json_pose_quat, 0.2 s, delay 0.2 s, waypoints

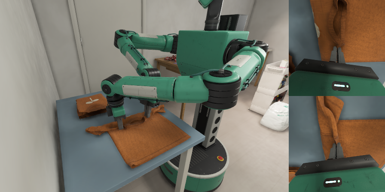R 507 45 19, 7 0 -100, -21 98 -1, 3. L 661 55 17, -8 0 -100, 20 98 -1, 3. Base. Camera 845 563 433, -47 -76 -44, -85 52 0
{"right": {"position": [0.507, 0.045, 0.019], "rotation": [0.035, -0.103, 0.994, -0.002], "gripper": 0.003}, "left": {"position": [0.661, 0.055, 0.017], "rotation": [0.039, -0.103, -0.994, 0.003], "gripper": 0.003}, "base": [0.000, 0.000, 0.000]}

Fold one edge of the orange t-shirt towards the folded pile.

{"right": {"position": [0.506, 0.043, 0.025], "rotation": [0.038, -0.096, 0.995, -0.001]}, "left": {"position": [0.662, 0.052, 0.023], "rotation": [0.039, -0.099, -0.994, 0.002]}}
